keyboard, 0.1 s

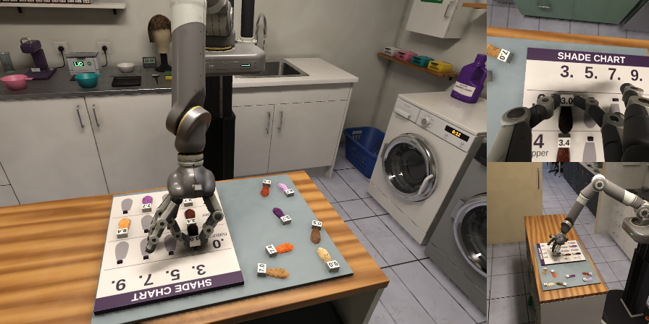R -101 542 518, 5 93 -37, -97 -5 -25, 21, tips 0 -25 175, 30 102 174, 0 19 177, -30 100 173. Base. Camera 617, 2 53 85, 100 -4 0

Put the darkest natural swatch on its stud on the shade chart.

> f1 x15 index 0 -1 0 ring 0 -2 1
